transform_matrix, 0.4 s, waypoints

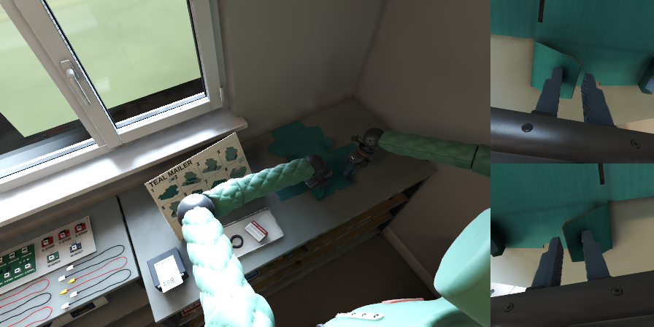R 738 -360 55, -8 35 -93, 18 -92 -36, 24. L 711 -213 55, 7 -35 -94, 18 -92 35, 24. Base. Camera 112 257 1180, 58 -13 -80, -26 -96 -4
right matrix: 0.981 0.178 -0.076 0.738 0.193 -0.917 0.348 -0.360 -0.008 -0.356 -0.934 0.055; gripper: 0.024
left matrix: 0.981 0.179 0.068 0.711 0.192 -0.918 -0.348 -0.213 0.000 0.354 -0.935 0.055; gripper: 0.024
base: 0.000 0.000 0.000

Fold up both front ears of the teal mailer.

right matrix: 0.981 0.180 -0.072 0.733 0.193 -0.914 0.358 -0.335 -0.001 -0.365 -0.931 0.029
left matrix: 0.981 0.179 0.070 0.713 0.192 -0.913 -0.359 -0.237 0.000 0.366 -0.931 0.029
